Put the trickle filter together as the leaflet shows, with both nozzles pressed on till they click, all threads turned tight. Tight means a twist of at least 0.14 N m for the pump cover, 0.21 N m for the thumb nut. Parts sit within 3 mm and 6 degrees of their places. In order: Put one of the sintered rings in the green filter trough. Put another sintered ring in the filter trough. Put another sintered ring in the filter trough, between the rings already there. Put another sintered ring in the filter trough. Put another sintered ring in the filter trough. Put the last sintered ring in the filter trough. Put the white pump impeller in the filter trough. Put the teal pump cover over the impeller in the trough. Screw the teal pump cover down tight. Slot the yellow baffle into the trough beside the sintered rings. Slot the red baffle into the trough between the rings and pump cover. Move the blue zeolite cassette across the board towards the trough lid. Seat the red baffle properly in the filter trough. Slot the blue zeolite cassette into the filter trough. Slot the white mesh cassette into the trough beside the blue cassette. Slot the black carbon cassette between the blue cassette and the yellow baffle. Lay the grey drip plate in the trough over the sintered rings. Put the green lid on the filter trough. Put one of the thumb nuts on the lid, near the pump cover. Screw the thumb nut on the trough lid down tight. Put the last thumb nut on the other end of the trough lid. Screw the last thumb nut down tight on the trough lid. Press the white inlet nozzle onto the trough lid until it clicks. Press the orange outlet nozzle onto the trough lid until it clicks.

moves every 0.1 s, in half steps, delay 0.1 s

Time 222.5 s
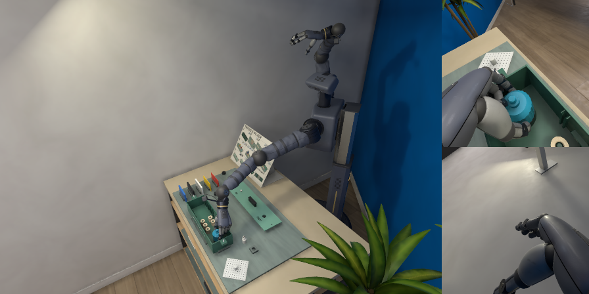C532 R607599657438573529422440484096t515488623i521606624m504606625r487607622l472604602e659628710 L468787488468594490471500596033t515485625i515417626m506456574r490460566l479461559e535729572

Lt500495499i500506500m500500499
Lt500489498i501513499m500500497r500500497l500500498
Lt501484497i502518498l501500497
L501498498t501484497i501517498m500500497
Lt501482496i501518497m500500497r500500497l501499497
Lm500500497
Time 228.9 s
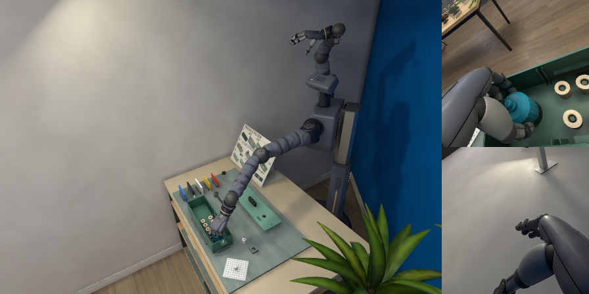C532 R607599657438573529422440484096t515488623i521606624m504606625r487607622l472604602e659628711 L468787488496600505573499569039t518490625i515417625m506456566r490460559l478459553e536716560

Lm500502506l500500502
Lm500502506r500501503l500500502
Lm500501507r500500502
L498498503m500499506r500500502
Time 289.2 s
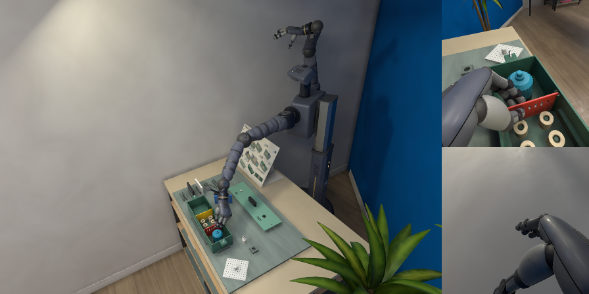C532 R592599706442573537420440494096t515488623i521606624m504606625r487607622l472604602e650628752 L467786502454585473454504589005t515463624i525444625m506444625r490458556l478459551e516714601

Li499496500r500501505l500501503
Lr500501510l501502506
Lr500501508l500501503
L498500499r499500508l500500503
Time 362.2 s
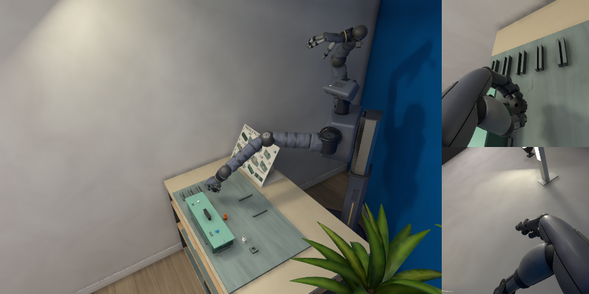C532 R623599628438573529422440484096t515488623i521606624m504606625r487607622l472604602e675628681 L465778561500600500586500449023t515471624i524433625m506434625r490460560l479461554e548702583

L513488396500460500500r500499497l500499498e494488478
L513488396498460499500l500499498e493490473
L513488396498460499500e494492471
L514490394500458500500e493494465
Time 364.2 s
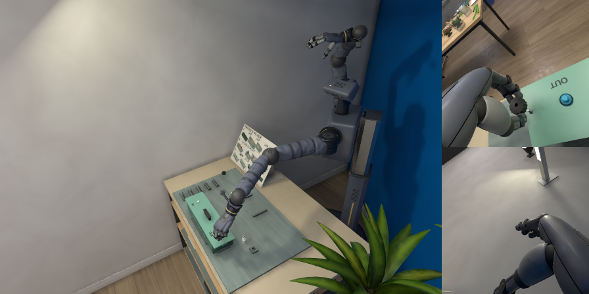C532 R623599628438573529422440484096t515488623i521606624m504606625r487607622l472604602e675628681 L476769471500600500580500561023t515471624i524433625m506434625r490457556l478459551e547708544

L502506501499502502500
L504512500496500502500
L504516500
L501516503
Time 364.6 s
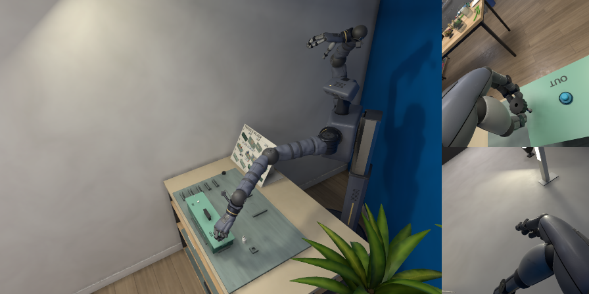C532 R623599628438573529422440484096t515488623i521606624m504606625r487607622l472604602e675628681 L477771471499600499580502561023t515471624i524433625m506434625r490457556l478459551e547708545

L500520500
L501522498
L501522498
L500520500
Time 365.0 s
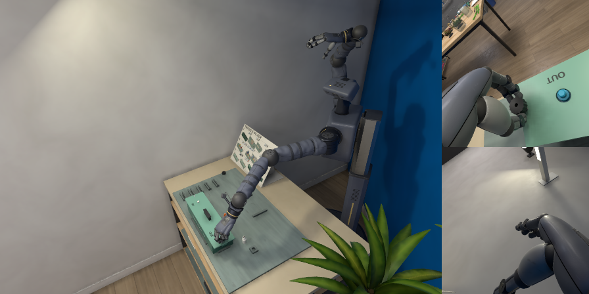C532 R623599628438573529422440484096t515488623i521606624m504606625r487607622l472604602e675628681 L477775471499600498580502561023t515471624i524433625m506434625r490457556l478459551e547711545

L501514503
hold
L502500501
Lt501484496i498511497m500507498
L500500500500506500500t502481494i498512496m500509497
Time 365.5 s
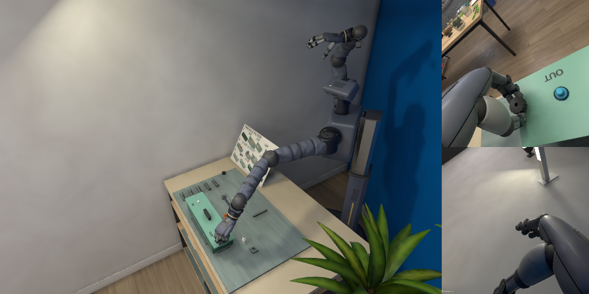C532 R623599628438573529422440484096t515488623i521606624m504606625r487607622l472604602e675628681 L477778471499600498580502561022t515471624i524433625m506434625r490457556l478459551e547713545

L500502500500526500500t502480494e504482477
L500502500502550501500t502483495i498511497m500507497
L501502498502562501500t501486496i498510498m500506498
L501502498500564500500t501488497i499508498m500505498
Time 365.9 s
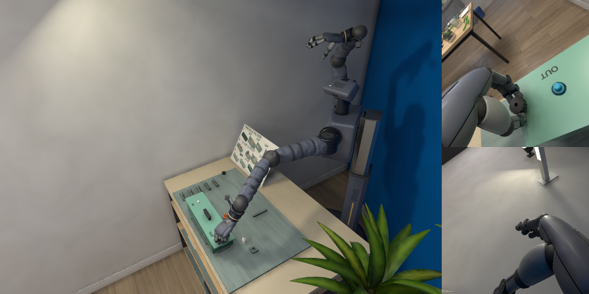C532 R623599628438573529422440484096t515488623i521606624m504606625r487607622l472604602e675628681 L477778471498600499589502545022t515471624i524433625m506435625r490457556l478459551e548710540

L500502500500564500500t500496499i500503499m500502499
L500502500501556498500t500501500i500499500m500499500
L500500500504520498500t500502500i500498500m500498500
L497500501505476499500t500502500i500498500m500498500
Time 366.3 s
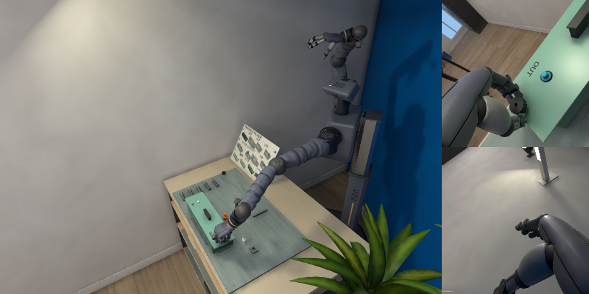C532 R623599628438573529422440484096t515488623i521606624m504606625r487607622l472604602e675628681 L477778471499600500600501502024t515472624i524432625m506434625r490457556l478459551e554713525

L496500502509436501500e467480567
L499498502512412503500
L502496501513404505500i500502500
L504498498511404509500e477506575
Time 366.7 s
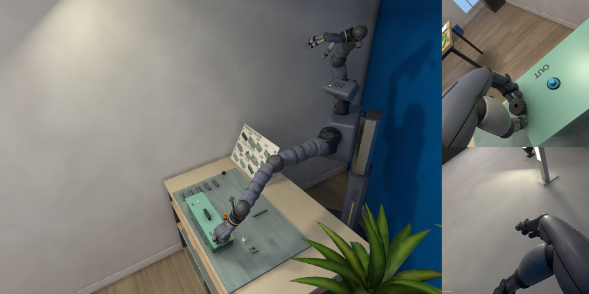C532 R623599628438573529422440484096t515488623i521606624m504606625r487607622l472604602e675628681 L476778471497600506592500539028t515474624i524430625m506432625r490457556l478459551e550711534

L502500497508410510500
L501500498507416509500t500501500r500501501l500501501
L502498501504420509500r500501502
L502498504503422511500l500500501
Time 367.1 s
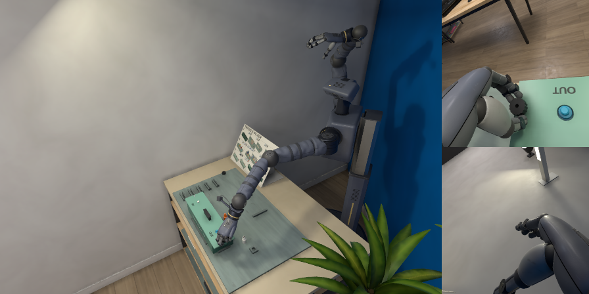C532 R623599628438573529422440484096t515488623i521606624m504606625r487607622l472604602e675628680 L477778471485599508543499590028t514475624i524432625m506432625r490458556l478459551e546717550

L502500504503422511500t501499500m501499501r500501503l501501503
L502502501501430510500t501495500i500504500m501504501r500502509l501502508
L503502499499442509500
L503500499501474503500t500499500i500505500m500506500
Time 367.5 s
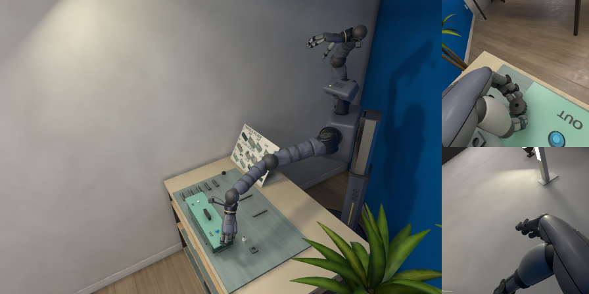C532 R623599628438573529422440484096t515488623i521606624m504606625r487607622l472604602e675628680 L476778471476597498492500600026t515474625i524434625m507433626r490460563l478461557e548724550

L501498498500512496500t501495499i499501500m500503499r500500501e497490498
L497498498500548488500t502486496i499504498m499505497r500500498l501499498
L496500500499572483500t502477493i498508497m499508496r500500497
L497498498495584481500t501477493i499509497m499509496r500500497l501500497e494462494
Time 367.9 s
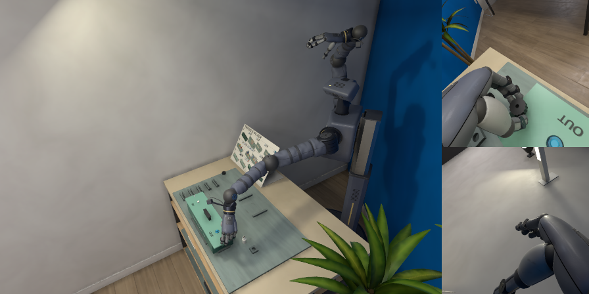C532 R623599628438573529422440484096t515488623i521606624m504606625r487607622l472604602e675628681 L476778471481598502507500600023t516473624i524435625m506435625r490460565l479461559e547721550

L497498498492588482500i499510497m500510496r500500497l501500497
L497498498490588482500r500500497
L497498501486588485500r500500497l500500498
L497498501483588485500r500500497l500500498e508466463
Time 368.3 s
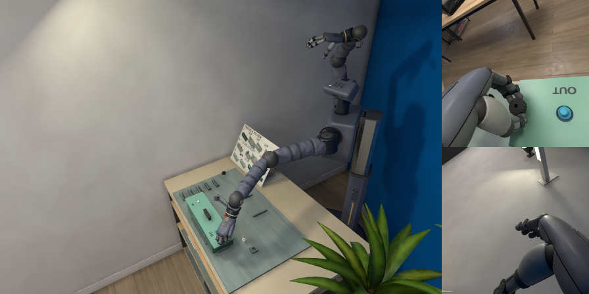C532 R623599628438573529422440484096t515488623i521606624m504606625r487607622l472604602e675628681 L476778471494600504559500581022t515472624i524435625m506435625r490460562l479461556e547715546

L498500503479590488500
L500500504477594491500r500499497l500499498
L502500504478598494500
L502500504476600497500t501480494i498509498m500509496
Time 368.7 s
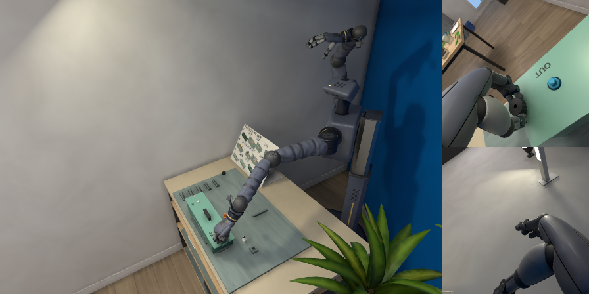C532 R623599628438573529422440484096t515488623i521606624m504606625r487607622l472604602e675628681 L476778472502600491596501528022t515472624i524436625m506435625r490460559l479460553e548709538

L505500503478588501500t501490497i499504499m500504498r500500501e521502449
L503500502484566504500t500501500i500499500m500499500r500501501l500501501
L502500501492528502500t500502500i500499500m500499500
L500500500503488499500t499502500i500498500m500497500
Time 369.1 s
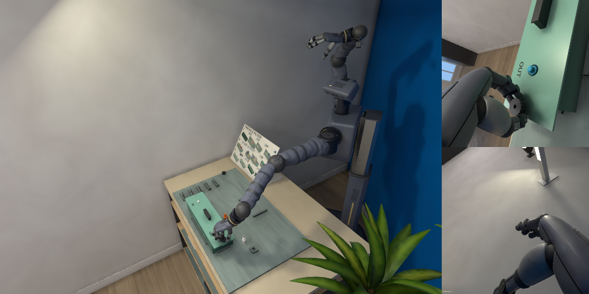C532 R623599628438573529422440484096t515488623i521606624m504606625r487607622l472604602e675628681 L476778472490597477594501465025t516474624i524434625m506434626r490460558l478460553e552710528

L498500499514448496500t499502500i500498500
L497500498521420496500
L498498496522406499500t500501500e481494552
L500498496521404503500m500499500r500500502l501500502
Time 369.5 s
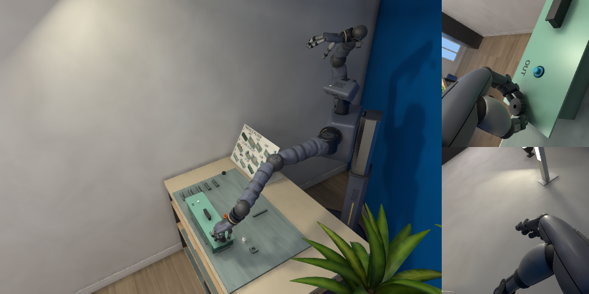C532 R623599628438573529422440484096t515488623i521606624m504606625r487607622l472604602e675628681 L476778472499599484600501497029t515476624i524432625m506432626r490460558l478461553e550710533

L499498497521406508500r500499505l501501503
L502500497519408511500l501500505
L504500498515410514500i499499500r500500504
L503500499514412515500l500500503e496528537
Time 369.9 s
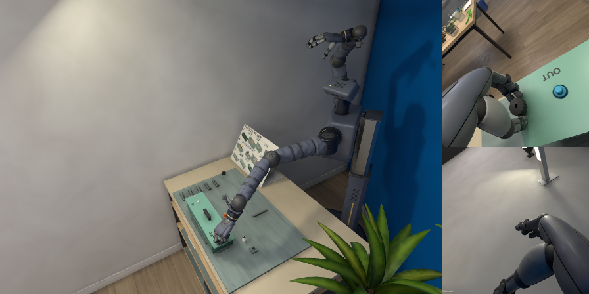C532 R623599628438573529422440484096t515488623i521606624m504606625r487607622l472604602e675628681 L476778471500600500579500562030t515476624i524432625m506431626r490460563l479461557e547712543

L502500501512412519500r500500502
L504500500509412519500l500500501
L505500503505412519500t500499500m500501500r500500501
L503500502501422517500t500495500i500503501m500506500
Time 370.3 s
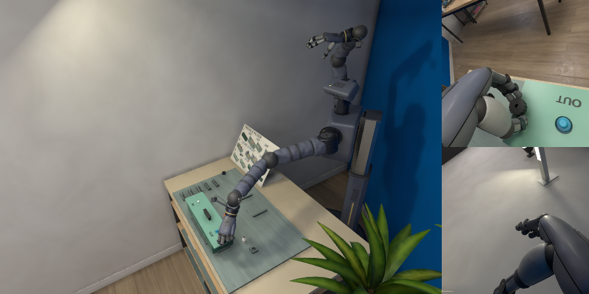C532 R623599628438573529422440484096t515488623i521606624m504606625r487607622l472604602e675628681 L476778471485599504526500597030t515476624i523431625m506431626r490460565l479461560e547719550

L501500503500440516500
L503500499500474507500t500495500i500504500m500506500
L501500498501512498500t501500500i500506500m500501500e496490502
L497500498502548489500i500504500m500500499
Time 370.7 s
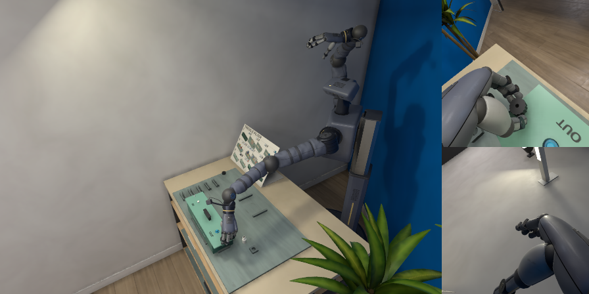C532 R623599628438573529422440484096t515488623i521606624m504606625r487607622l472604602e675628681 L477778471476597497487500599025t514474625i523434626m506435626r490460566l479461560e548723549

L496500500499572483500t501489498i500504499m500505498r500500499l500500499
L496500500495584481500t501481495i499507497m500509496r500500497l501500497
L496500500492588482500i499508497e497456482
L496500500490588482500r500500497l501499497
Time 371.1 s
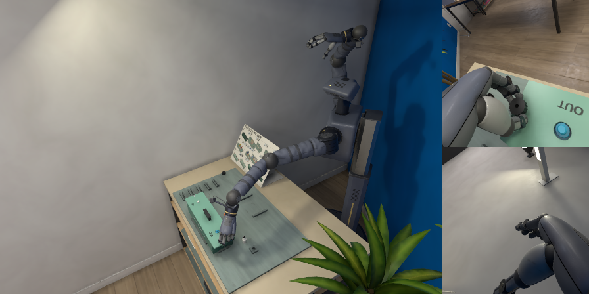C532 R623599628438573529422440484096t515488623i521606624m504606625r487607622l472604602e675628681 L476778471486599504530500595023t515473625i524435626m506436625r490460565l479461559e547719549

L497498501487588483500t500484496r500500497l501500497
L498500503483588485500r500500497
L500500504479590488500r500500497l500500498e507472460
L500500504477594491500t499484495r500500497l500500498
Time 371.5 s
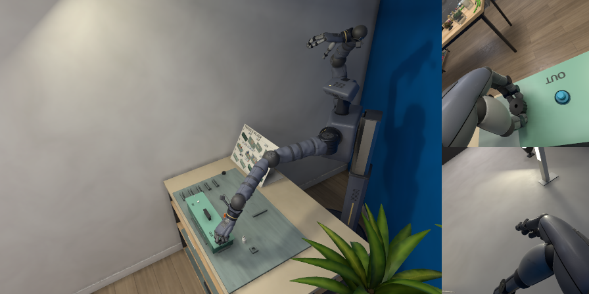C532 R623599628438573529422440484096t515488623i521606624m504606625r487607622l472604602e675628681 L476778471500600500581500558022t515473625i524435625m506436625r491460561l480461555e547711542

L501500505477598496500t500482494i498510497m499510496l500499498
L504500505475600499500t500480494
L505500503478588501500t500491498i499505499m500505498
L503500502485566502500t501500500i501500500m501500500r500500501l500501501e521506457
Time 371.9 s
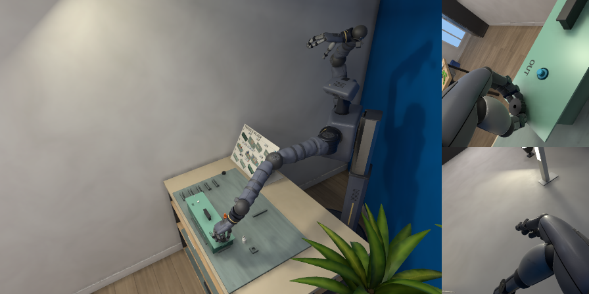C532 R623599628438573529422440484096t515488623i521606624m504606625r487607622l472604602e675627681 L476778472498598483600501492022t515472624i524435625m506436626r491460558l479460553e550709532

Re502504497 L504500500489538503500t500502500i500498500m501498500
L503500499495516501500t500503500i500497500m500497500
Lt500503500i500497500m500497499
hold
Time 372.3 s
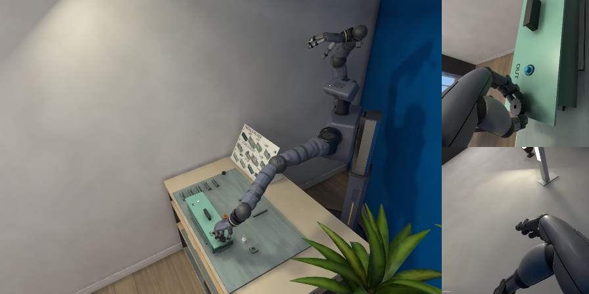C532 R623599628438573529422440484096t515488623i521606624m504606625r487607622l472604602e675628681 L476778472489597476592501460028t515475625i524432625m506433626r491460559l479461553e553709526

Li500498500
L500500500i500498500
L500500500501496498500
L496500500505478499500
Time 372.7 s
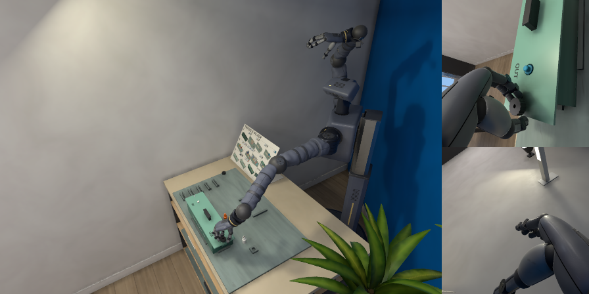C532 R623599628438573529422440484096t515488623i521606624m504606625r487607622l472604602e675628681 L476778472489597476592501460031t515477625i524431625m506431625r491460559l479461553e553709526

L494500499509456496500
L494498499515430498500
L495498497520412498500m500499500
L498498496522406502500i500501500r500500502l500500502
